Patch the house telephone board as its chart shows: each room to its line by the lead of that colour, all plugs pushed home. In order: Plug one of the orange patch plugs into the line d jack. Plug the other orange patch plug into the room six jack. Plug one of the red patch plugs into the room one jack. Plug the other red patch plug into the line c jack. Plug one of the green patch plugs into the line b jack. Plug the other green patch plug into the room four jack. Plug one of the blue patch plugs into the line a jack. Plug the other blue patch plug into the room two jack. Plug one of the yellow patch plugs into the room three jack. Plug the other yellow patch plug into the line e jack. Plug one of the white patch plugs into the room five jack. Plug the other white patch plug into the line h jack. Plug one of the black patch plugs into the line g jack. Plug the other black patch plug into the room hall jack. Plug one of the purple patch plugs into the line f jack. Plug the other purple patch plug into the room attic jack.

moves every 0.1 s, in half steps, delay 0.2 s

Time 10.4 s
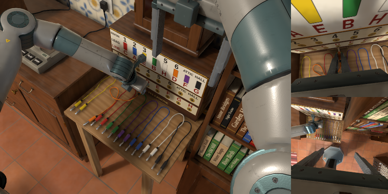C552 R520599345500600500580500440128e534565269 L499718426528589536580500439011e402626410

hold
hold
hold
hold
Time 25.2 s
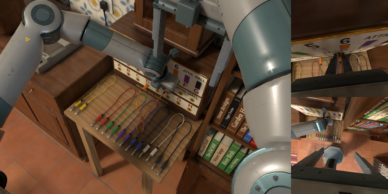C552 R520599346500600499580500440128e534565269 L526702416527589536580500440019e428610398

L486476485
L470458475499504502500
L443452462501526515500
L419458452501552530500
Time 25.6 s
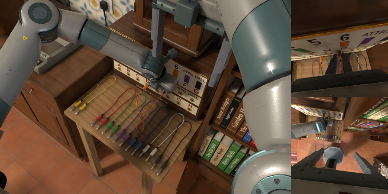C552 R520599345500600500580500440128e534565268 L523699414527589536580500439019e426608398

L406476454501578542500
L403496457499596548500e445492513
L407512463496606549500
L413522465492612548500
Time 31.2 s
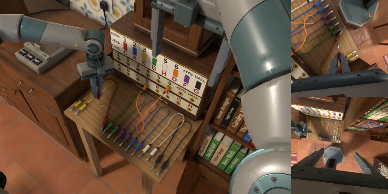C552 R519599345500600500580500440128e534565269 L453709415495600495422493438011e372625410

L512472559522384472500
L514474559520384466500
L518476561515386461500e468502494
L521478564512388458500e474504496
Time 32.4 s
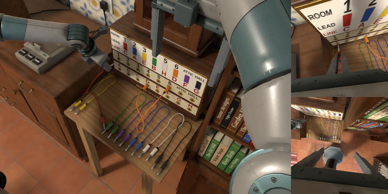C552 R519599345500600500580500440128e534565269 L462701445527590535577502436011e361627408

hold
L501496498
hold
hold
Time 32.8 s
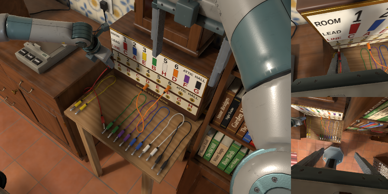C552 R520599346500600500580500440128e534565269 L465702449528589536580500439011e363628409

hold
hold
L501498496
hold
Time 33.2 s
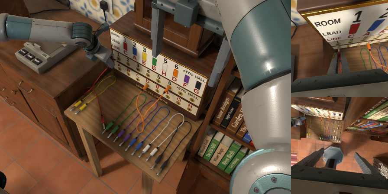C552 R520599345500600500580500440128e534565269 L465702449528589536579500439011e364627409

hold
L501496496
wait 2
L503496499
L506496502
L510496508
L516496516
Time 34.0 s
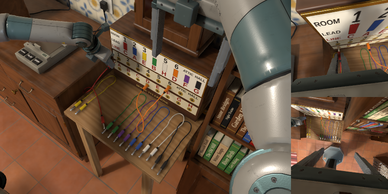C552 R519599345500600500580500440128e534565269 L465702449528589536579500439011e364627409

L520496523
L524496529503500499500
L526496530
L526496530503500499500e534496505
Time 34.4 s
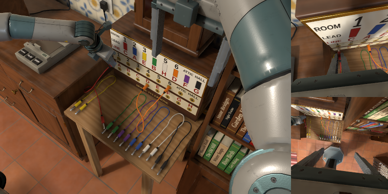C552 R519599345500600500580500440128e534565269 L467701451527589536580500440011e366627409

L527496528
L525496527
hold
hold
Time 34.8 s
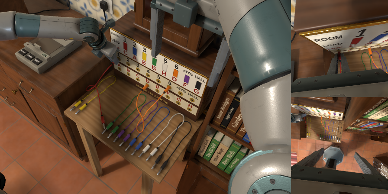C552 R519599345500600500580500440128e534565269 L470702456526590535580500440011e372627410

hold
hold
L507496504
L501496498506500496510
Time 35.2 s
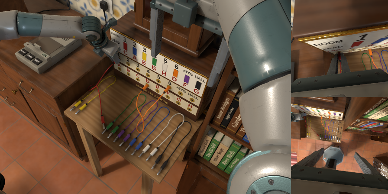C552 R519599345500600500580500440128e534565269 L470702456525590534580500440011e373627410

L501496496506500496509
L495494490
L487472477
L477452461500506500500
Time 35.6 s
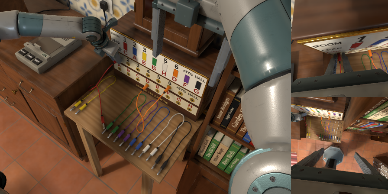C552 R520599346500600499580500440128e534565269 L471702456527590536580500440020e372627410

L469448429497528509500
L463460403494556523500
L464484387492584531500e472484491
L467508384489604534500e485494495
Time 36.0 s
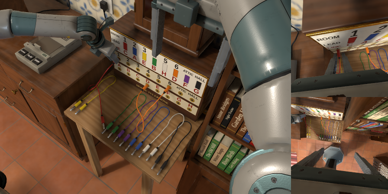C552 R519599345500600500580500440128e534565269 L468696451528590535578501437020e367625409

L472526387485614531500e494506500
L475534392483620526500e503518505
L479536398481622519500e506528508
L480538401482622511500e509532509
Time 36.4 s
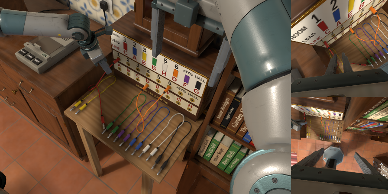C552 R520599345500600500580500440128e534565269 L462696433525595517536508407020e362623407

L484540402480622504500e511536510
L486542403478622495500e515540511
L491546400477620488500
L494552403475618481500
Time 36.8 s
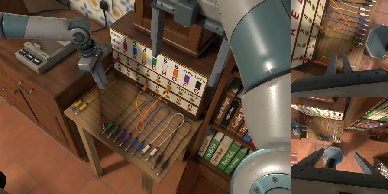C552 R520599345500600500580500440128e534565269 L459702417520598492468499405020e362628408

L496564412476608477500
L497572427477594475500
L496570448482568479500
L498558468488544485500e519540506
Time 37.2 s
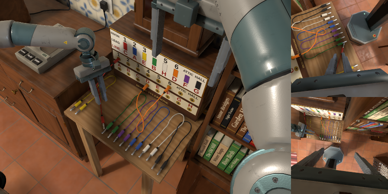C552 R520599345500600500580500440128e534565269 L458712401513593466413495451020e366639411

L499536483
hold
L499504496501502498500
hold
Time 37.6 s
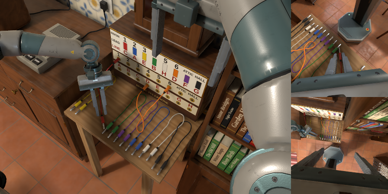C552 R520599346500600500580500440128e534565269 L458721396511589456403499475020e368644412

hold
hold
L500520500
L500538500
